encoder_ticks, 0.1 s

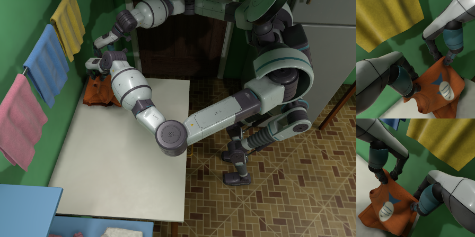R joints 102 42 -69 95 -127 58 -140, 892 -118 993, 16 13 -98, 94 27 19, 2, tips 21 37 153, 28 60 154, 5 60 154. L joints 105 32 -74 91 50 -59 45, 895 3 992, 15 -14 -98, -93 31 -18, 1, tips 22 -38 153, 29 -60 154, 7 -59 154. Torso joints 416. Base. Camera 459 951 1963, 1 -59 -81, -100 -4 1
3205,2524,1264,3124,606,2710,451,2,21,37,153,28,60,154,5,60,154,3245,2411,1208,3086,2619,1372,2564,1,22,-38,153,29,-60,154,7,-59,154,416,0,0,2048

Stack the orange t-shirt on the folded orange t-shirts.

3191,2524,1262,3097,596,2673,436,0,24,65,144,29,42,146,6,52,150,3235,2390,1199,3051,2602,1404,2564,0,24,-65,144,29,-42,146,7,-51,149,415,0,0,2048
